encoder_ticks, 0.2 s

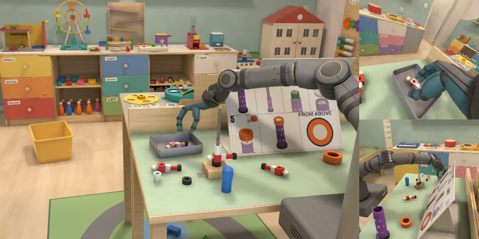R joints 5 62 56 66 -28 36 5, 552 349 90, -24 32 -92, 80 60 0, 31, tips 13 17 105, 18 61 105, 3 61 105. Torso joints 442. Base. Camera -609 614 547, 92 -19 -34, -20 -98 3
2100,2749,2686,2800,1732,2458,2107,31,13,17,105,18,61,105,3,61,105,442,0,0,2048

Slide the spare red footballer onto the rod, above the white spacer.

2205,2776,2791,2863,1735,2531,1952,32,13,17,105,18,61,105,4,61,105,441,0,0,2048
